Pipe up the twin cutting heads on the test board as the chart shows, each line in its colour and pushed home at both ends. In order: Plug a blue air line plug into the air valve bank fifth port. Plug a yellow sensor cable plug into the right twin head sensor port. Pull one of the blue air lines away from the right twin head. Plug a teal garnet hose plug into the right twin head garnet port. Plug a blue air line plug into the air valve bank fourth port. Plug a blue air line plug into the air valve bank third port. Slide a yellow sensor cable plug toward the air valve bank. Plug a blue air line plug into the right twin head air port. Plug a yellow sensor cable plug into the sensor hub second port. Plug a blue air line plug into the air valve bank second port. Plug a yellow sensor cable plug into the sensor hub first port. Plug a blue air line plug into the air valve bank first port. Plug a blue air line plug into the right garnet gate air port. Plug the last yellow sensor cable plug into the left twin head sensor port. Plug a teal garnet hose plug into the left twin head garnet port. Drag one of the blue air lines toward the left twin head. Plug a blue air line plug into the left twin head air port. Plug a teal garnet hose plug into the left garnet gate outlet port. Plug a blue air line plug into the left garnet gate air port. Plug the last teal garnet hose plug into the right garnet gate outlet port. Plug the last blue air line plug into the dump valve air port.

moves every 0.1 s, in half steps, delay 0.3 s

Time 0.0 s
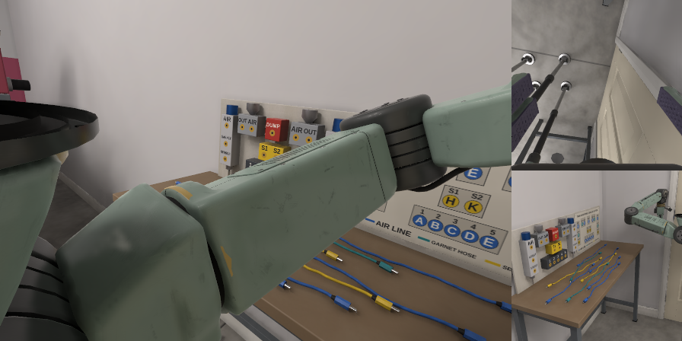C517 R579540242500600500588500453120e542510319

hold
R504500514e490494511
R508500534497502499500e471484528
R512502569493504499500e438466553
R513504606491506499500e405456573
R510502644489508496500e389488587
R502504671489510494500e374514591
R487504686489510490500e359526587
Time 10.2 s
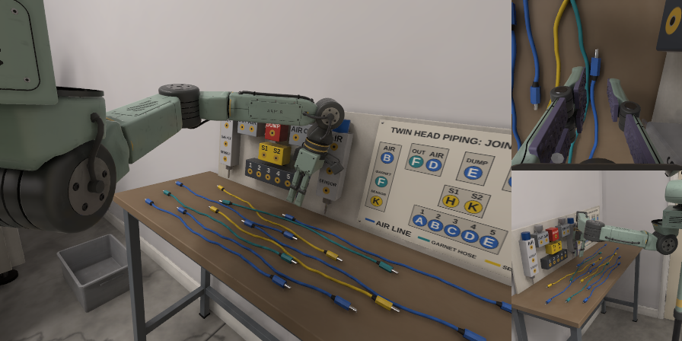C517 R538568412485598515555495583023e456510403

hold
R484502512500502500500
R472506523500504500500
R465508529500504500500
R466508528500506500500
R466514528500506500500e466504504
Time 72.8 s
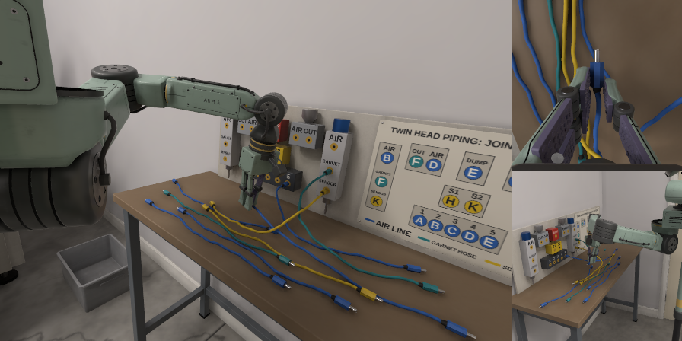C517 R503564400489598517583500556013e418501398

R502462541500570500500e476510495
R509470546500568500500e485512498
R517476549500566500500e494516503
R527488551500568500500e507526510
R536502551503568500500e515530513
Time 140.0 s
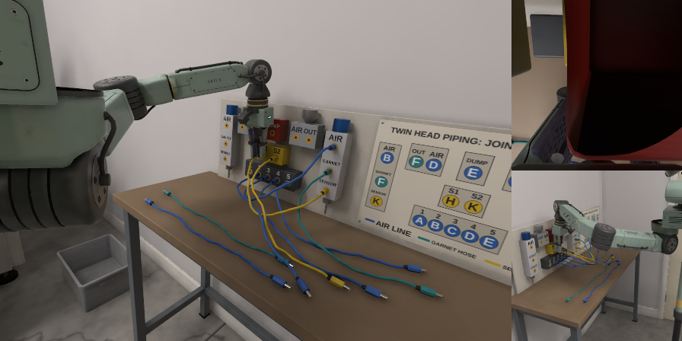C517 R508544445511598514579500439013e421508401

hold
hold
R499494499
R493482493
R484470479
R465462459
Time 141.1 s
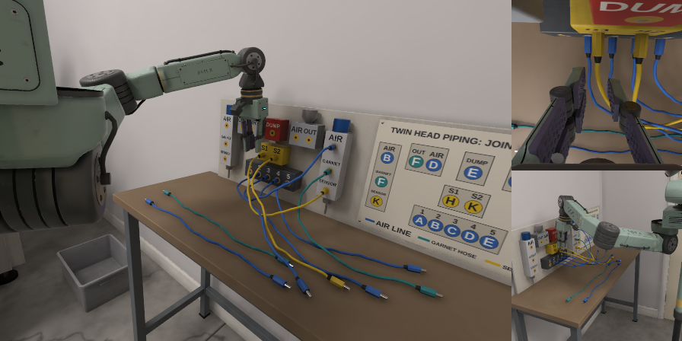C517 R499537437511598516580500440024e409505396

R408532479497438500500e430504456
R413532482499434501500e438502456
R414532483500432500500e443502455
R419532485500434500500e450500457
R419530485499434501500e457496458
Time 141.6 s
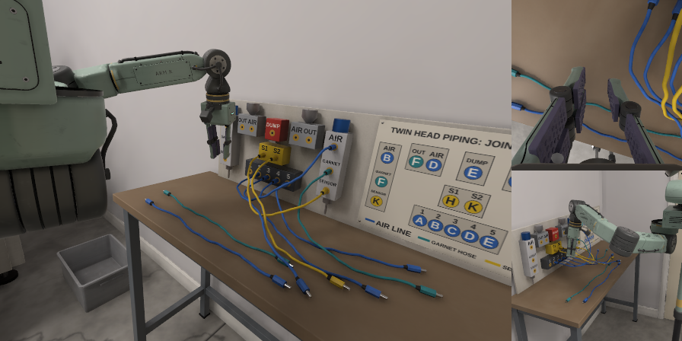C517 R476543429505598518597500474024e391507387

R419532485499434501500e458498457
R416532485500434500500
R413536485501434501500
R412538483500438503500
R410546482499444501500e456514446
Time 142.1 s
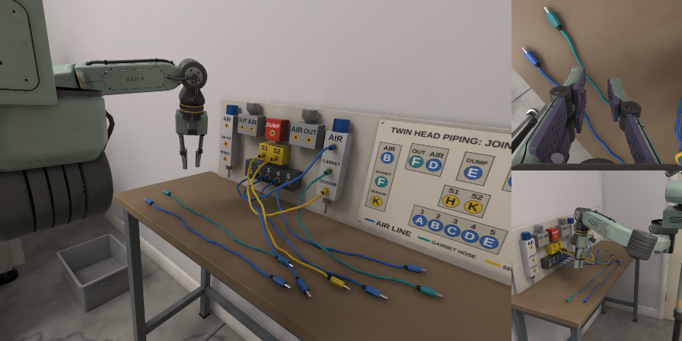C517 R455551425494598518595500532024e378507375

R419552482500458500500e460520447
R440554487500474500500e468524459
R468550494e484522479
R489536499
hold
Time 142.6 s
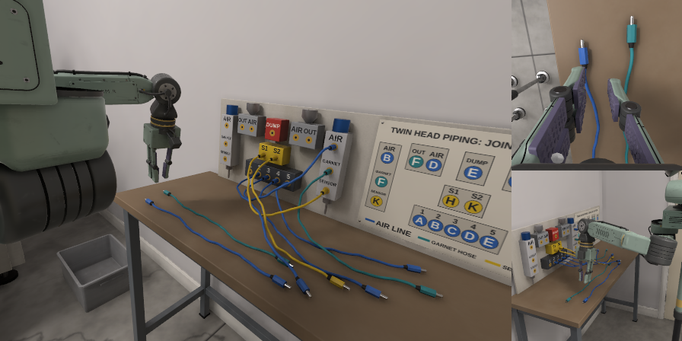C517 R431564421485598513566499575024e366512360

R501504499
hold
hold
R500516500
R500534500500498500500
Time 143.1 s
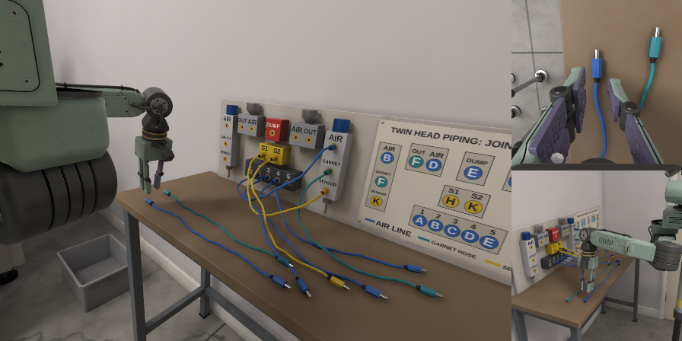C517 R429570420485598513564500577024e365514359

R501546501
R501544501
R500538500
R500530500
R500520500
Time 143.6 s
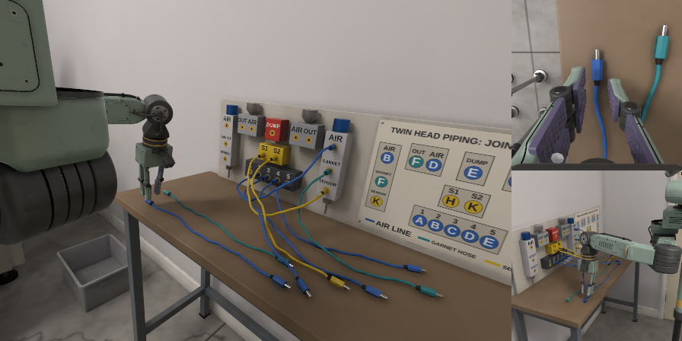C517 R429575420485598513563500578024e365517360

R500512500
hold
R500504500
Re499494499
hold
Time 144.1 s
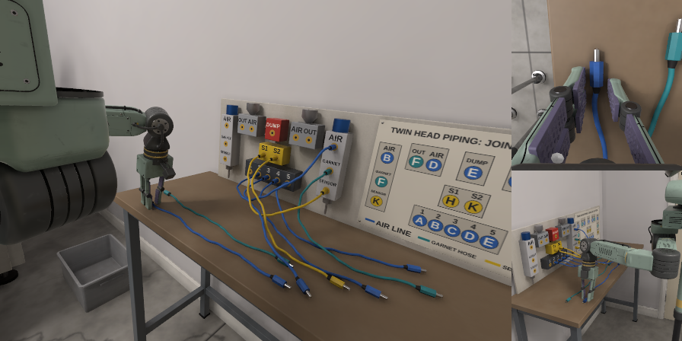C517 R429582420485598513563500578023e364521360

hold
R500504500500500500476
hold
hold
hold
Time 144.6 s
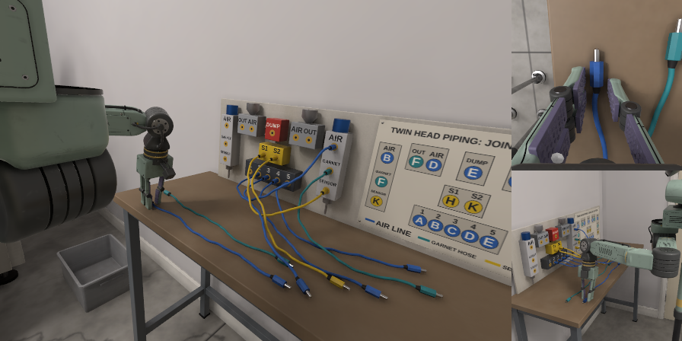C517 R429582420485598513563500578024e364520360

hold
hold
hold
hold
R500500500
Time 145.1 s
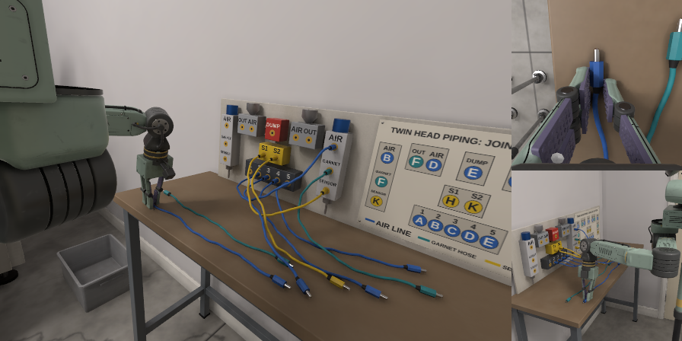C517 R429582420485598512563500578014e364520360

R500488500
R501470501
R514444503500504500500
R531428507499512501500
R556424511499528501500e531458537
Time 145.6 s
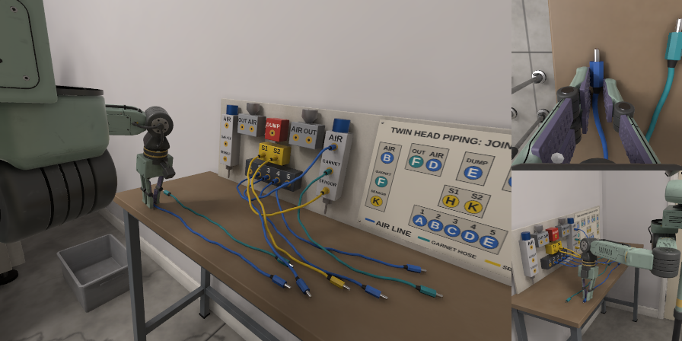C517 R429580420485598513563500578013e364519360

R577426516500544500500e540462547
R586436517500554500500e542470549
R584442518500560500500e543476547
R580450517500562500500
R578452518501562499500
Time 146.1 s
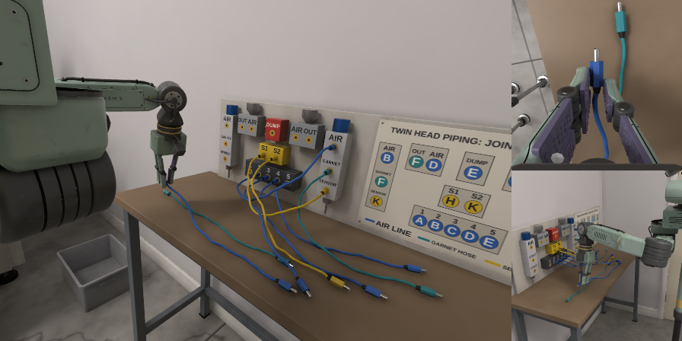C517 R442563423488598516579500561013e370512367

R578454518501564499500
R577458519500562500500
R578458524500564500500e549494542
R578462526501564499500e552492539
R579468536501562499500e556498541
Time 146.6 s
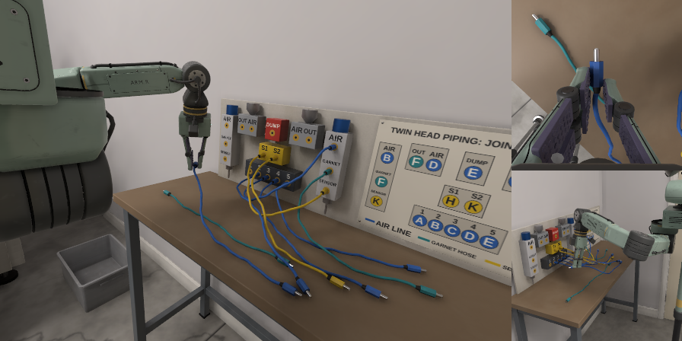C517 R462550427497598520599500511013e381508378

R577482546501560499500e562506544
R568516554500558500500e557522542
R554550556501552499500e542540535
R535576544501536499500e524550524
R520586525501520499500e505550512
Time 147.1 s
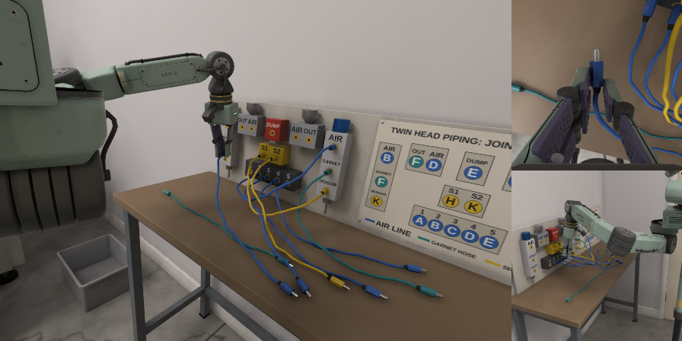C517 R482543437508598518590500457013e396508390

R508574512
R503548506
R500522503
R500510500
hold
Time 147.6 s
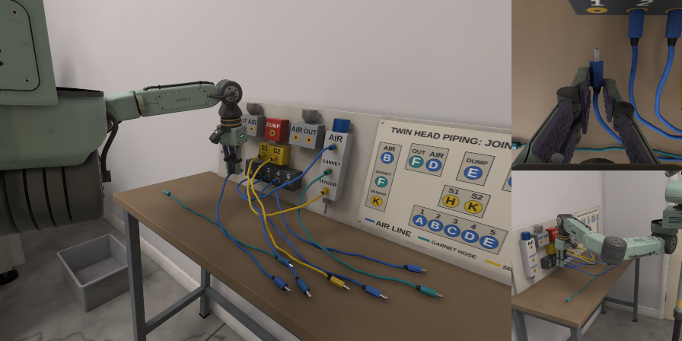C517 R489560444513598516578500437013e402518396

hold
R509500510500502500500
R517500522500504500500
R523500528499504501500
R523500528500504500500
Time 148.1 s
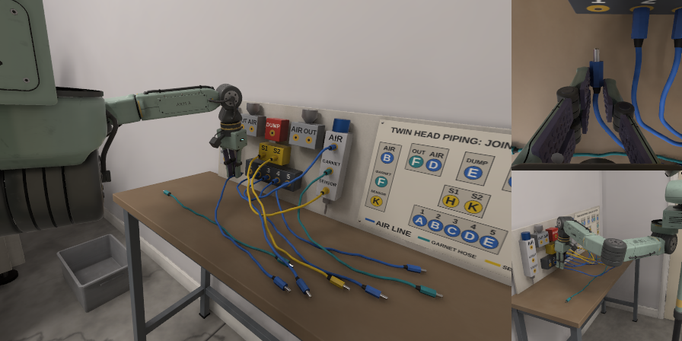C517 R489562445513598516578500437013e402520396

R519500521
R515500516
R511500512e511492503
R507500510
R505500506
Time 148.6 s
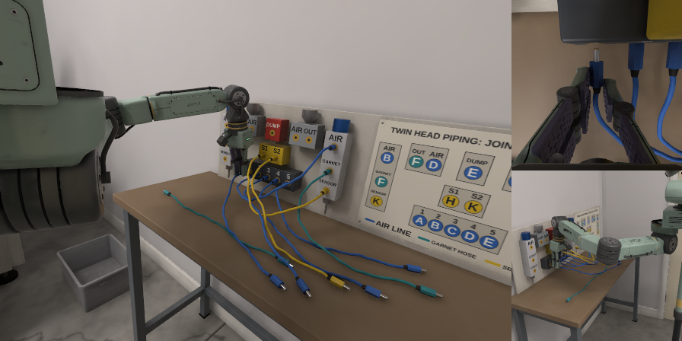C517 R495562451513598515576500435013e409520399

hold
hold
R505502506
R509502510501500499500
R512502513503500497500
R512502513
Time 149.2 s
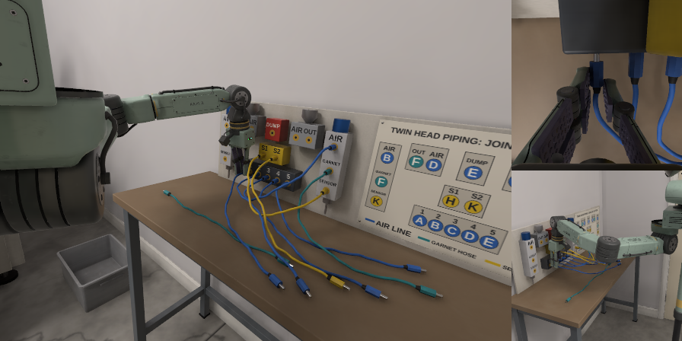C517 R495562452513598515576500435013e410519399

R513502515
R513502515
R509502510503500497500
hold
hold
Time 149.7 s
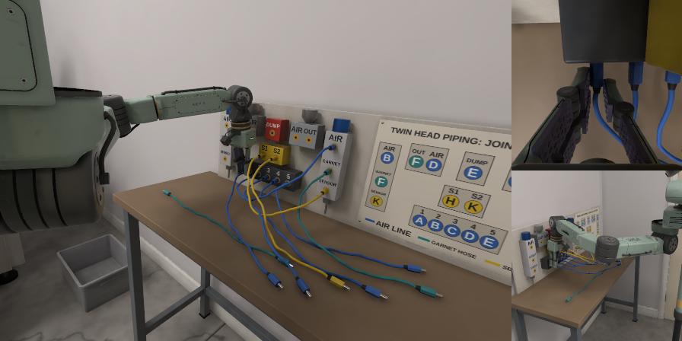C517 R497562454513598515576500435013e412519400

R503502503503500497500
R500502497501500499500
R499500496
R499500496500502500500
hold
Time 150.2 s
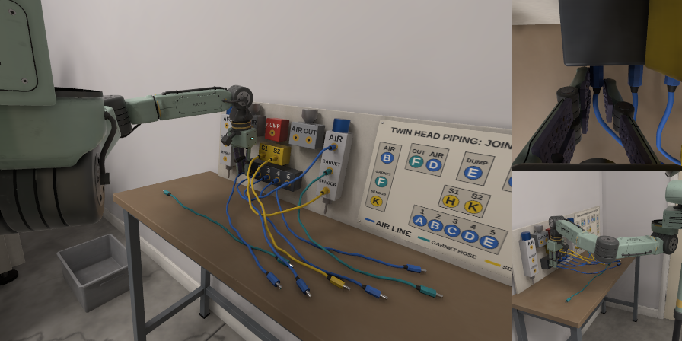C517 R497562454513598516576500435013e412520400

hold
R500500500500500500500
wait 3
R499500499500500500510
hold
hold
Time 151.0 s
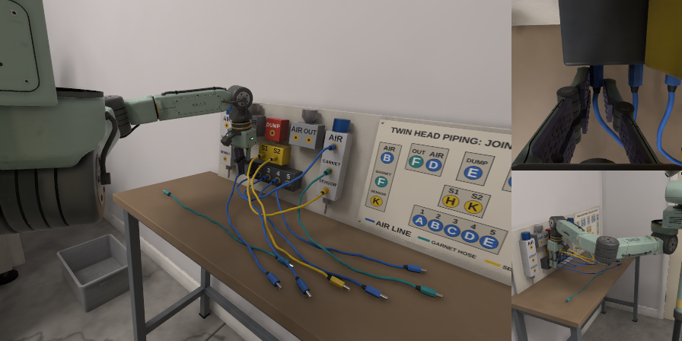C517 R497562454513598516576500435013e412520400

hold
R500498500
R497490494
R492478488
R476466471499500501500
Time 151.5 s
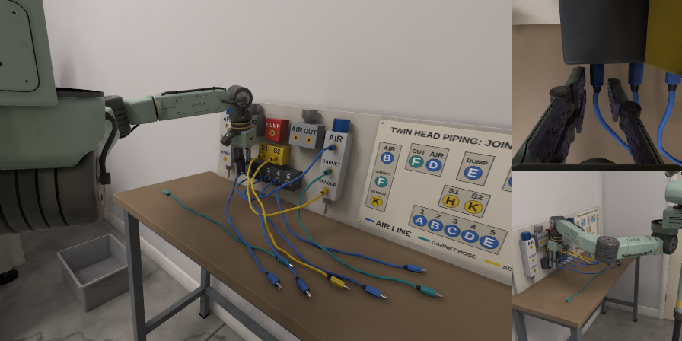C517 R497562454513598516576500435024e411520400

R460460450
R441466426e427486464
R429480413499502499500e410492452
R421490401497514500500
R423496403497528503500
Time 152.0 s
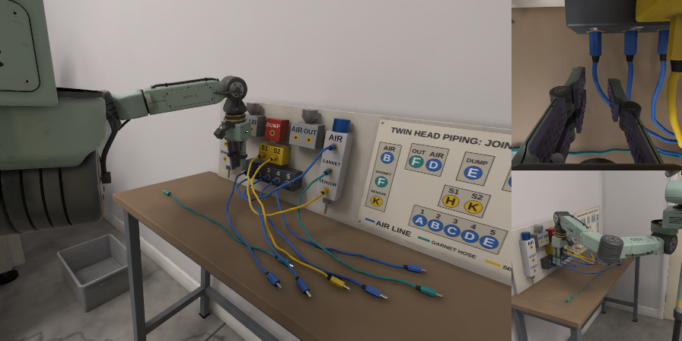C517 R489555444513598516576501435024e403517396

R431500400497544503500e421522442
R445504401496552501500
R468506399497556503500
R491506398496560504500
R515508400496562504500e496518498
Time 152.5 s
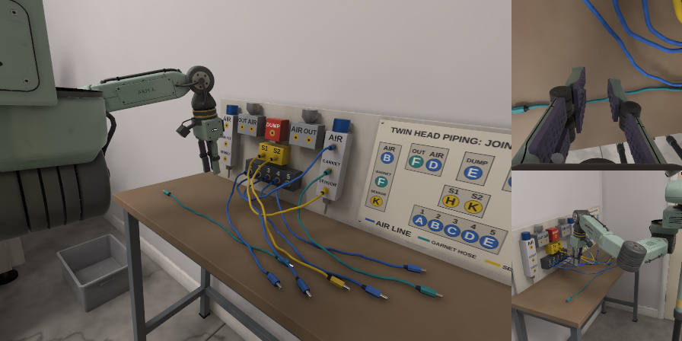C517 R471553419516598512556501417024e381521381

R531510407497564503500e511512512
R544510414497564503500
R552510418498564504500
R557510423498562504500
R562510425500562503500e566500551
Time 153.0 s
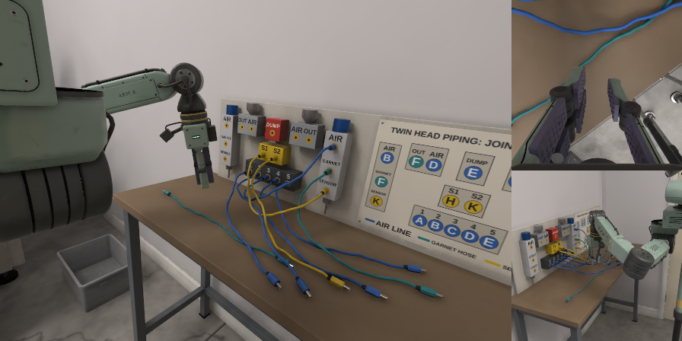C517 R474555397517598503512501401024e379525379

R566510427499564501500e574494552
R568510430499562501500
R571512430500560503500
R576514426500558503500
R577516422501554501500e618490544
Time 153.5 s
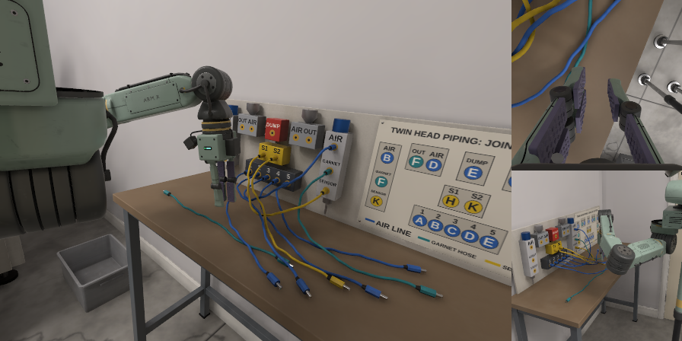C517 R489558378513599494458500409024e393525391

R579520420500548500500e623488534
R573528426500536500500
R562538438500522500500
R540540461500510497500
R518536484
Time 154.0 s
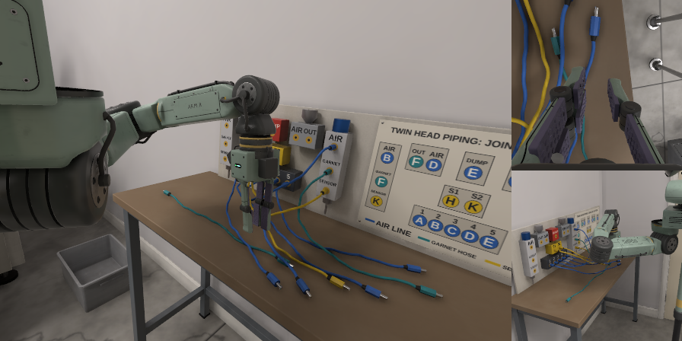C517 R508562359507599490421499439024e422523403

R503524497
R499512501
R499502501
hold
hold
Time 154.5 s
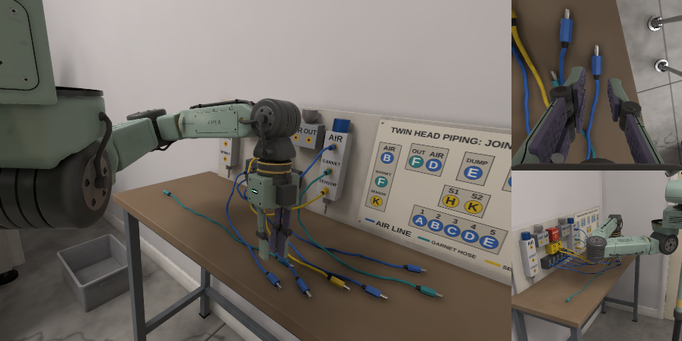C517 R515570352507599490417500445024e436526406

R500514500
R500530503500502500500
R500542503
R499546501500502500500e492520500
R499540499e496512498
R500534500
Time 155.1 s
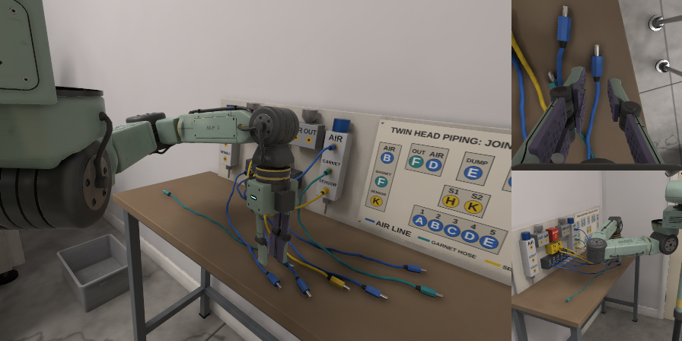C517 R515575352507599490416500445024e435529406

R500520500
R500514500
R500506500
hold
hold
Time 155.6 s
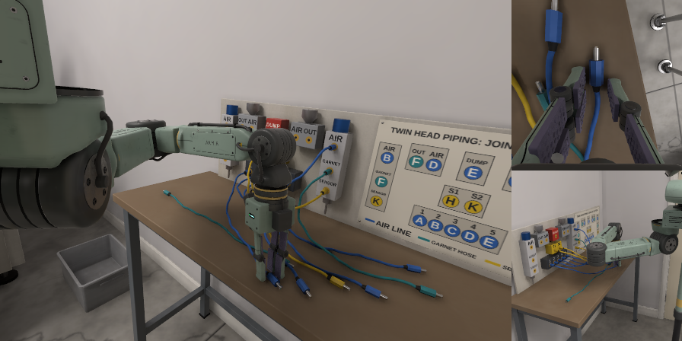C517 R515583352507599490416500446024e434532405

R500504500499500501476
hold
hold
hold
hold
hold
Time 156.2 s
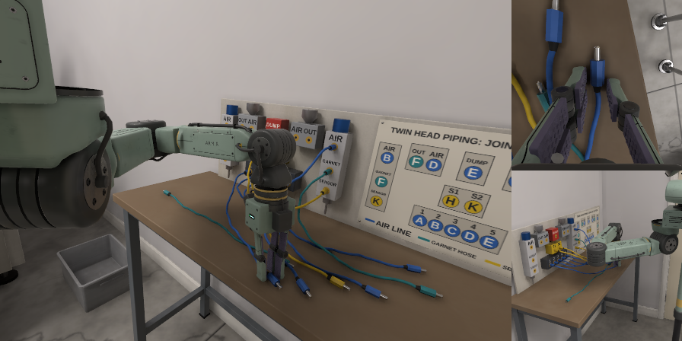C517 R515583352507599490416500445019e434532405

hold
hold
R497498500
R497484500
R499462501
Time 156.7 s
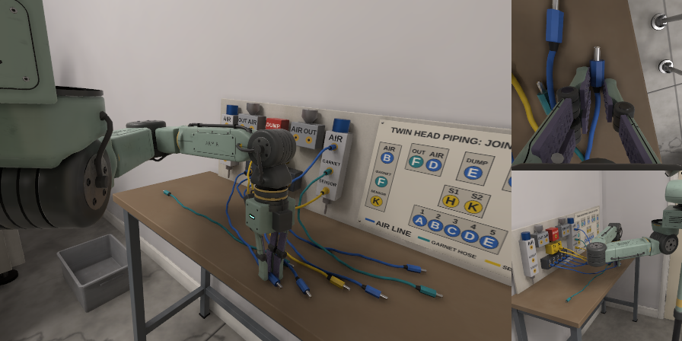C517 R515583352507599490416500446013e434532405

R497434506500498500500
R492414515500490500500
R485402528500474500500e469444496
R476398538500458500500e455436489
R471404545500448500500e446438485
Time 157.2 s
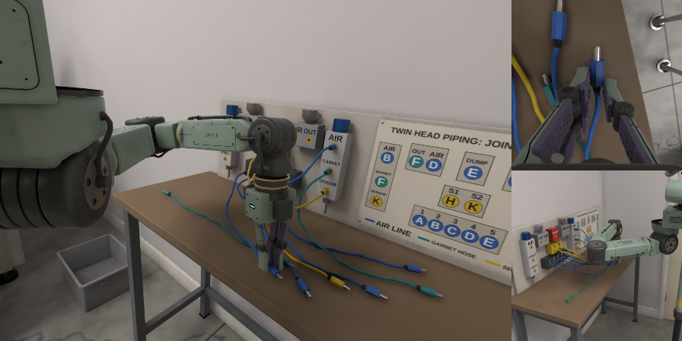C517 R515575352507599490416500445013e434529405

R469410547499442501500e446444482
R471416548499438501500e447442478
R475420550500438503500e454442477
R478424553501438501500e457442474
R485430554500438500500e464444473
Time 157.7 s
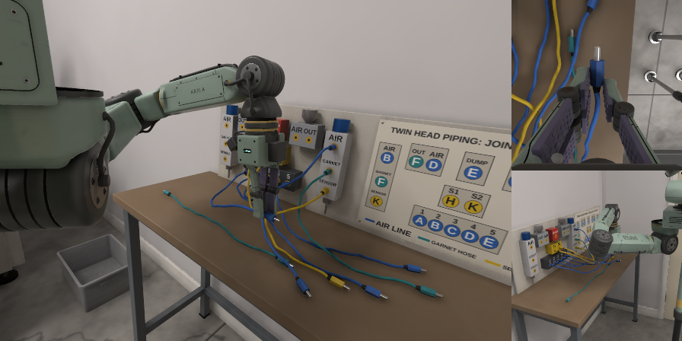C517 R508549363511599493445500416013e421512402

R490434558500438500500
R497436562500436500500
R505442565500438500500
R511446571501436501500e503442476
R519450577503436500500e514442477
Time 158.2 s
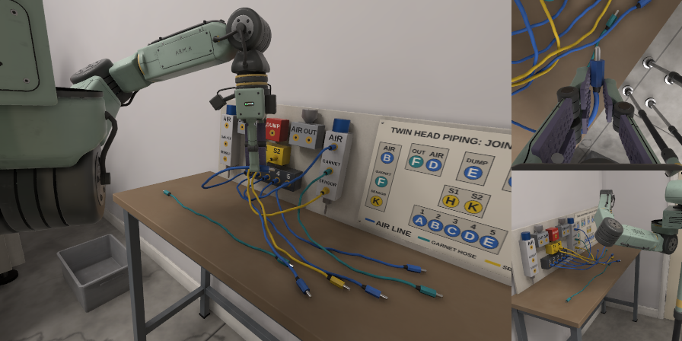C517 R504532375512599499493499400013e413500396

R526456579503440500500e524448481
R533458587501440499500e541464495
R541466590501444499500e556488511
R554482595503448500500
R559508589503456500500
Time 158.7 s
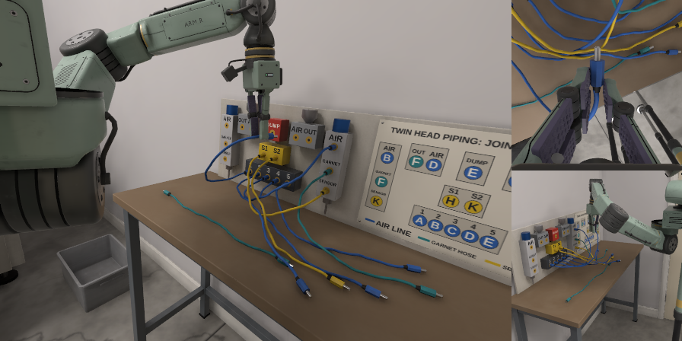C517 R507518394511599505546500411013e415487391

R552538569503474500500
R535558544
R520556525501498499500e508522512
R511540512501500499500
hold
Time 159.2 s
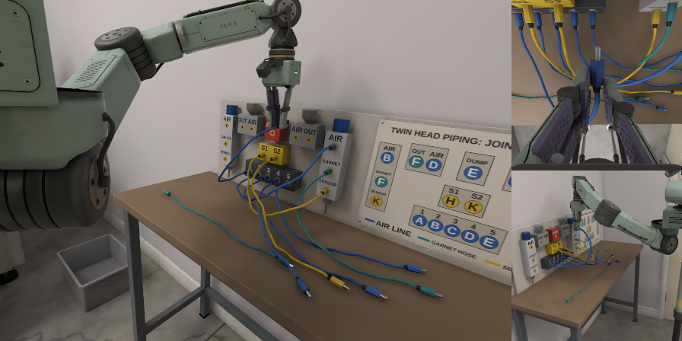C517 R520518416507599509578500437013e432487395

R501506499
hold
hold
R509500510500498500500
R516500521
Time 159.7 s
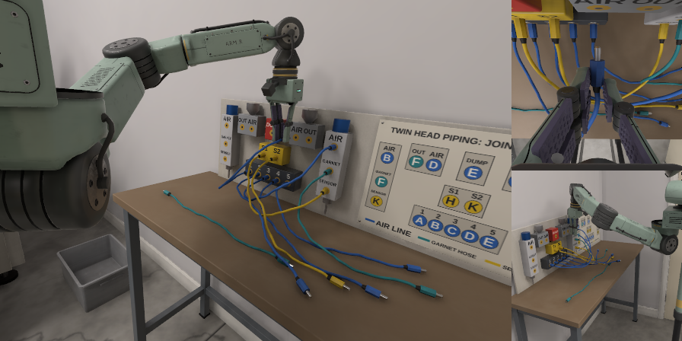C517 R522525419508599510578500437013e432489396

R523502525500496500500
R523500525
R519498521
R513500518
R508500512
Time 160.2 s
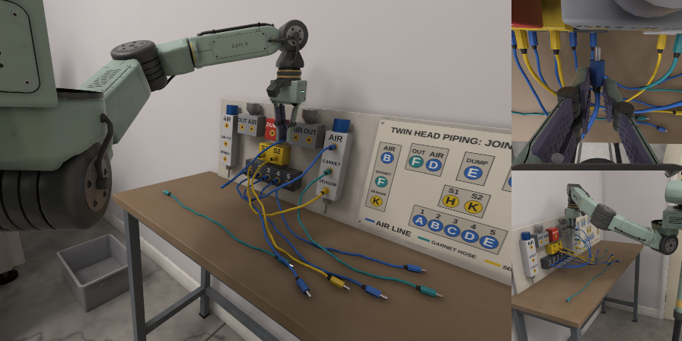C517 R526525423508599510579500439013e437490397

R507500507
hold
hold
hold
R507500507
